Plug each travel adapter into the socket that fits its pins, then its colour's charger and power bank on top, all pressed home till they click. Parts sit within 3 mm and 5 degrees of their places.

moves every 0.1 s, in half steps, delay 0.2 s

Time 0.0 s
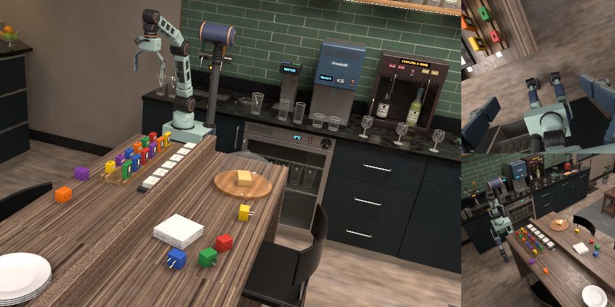C523 R413633793500600501408500538138e445607862

hold
R494500499500504502500
R484498498501512504500e502504488
R464498503503524508500e502504482
R445502509504536514460e498504484
R425512524504546518460
R414520538503552520460
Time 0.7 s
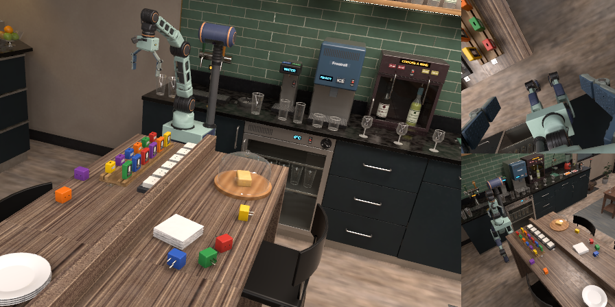C523 R405633794494600503416494554138e445608859

R406530549501556522460
R404538553499556524460
R401544558498554527470
R403548559496554527500
R403556559494554527500
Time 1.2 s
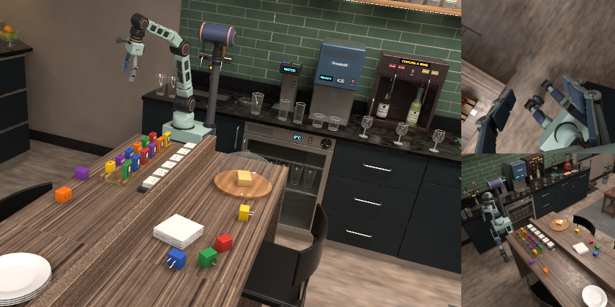C523 R380642807477597511456480588075e446606865

R407560557492550527500
R413568558490548530500
R419574557488548530500
R427582554488544528500
R432590548487540526500
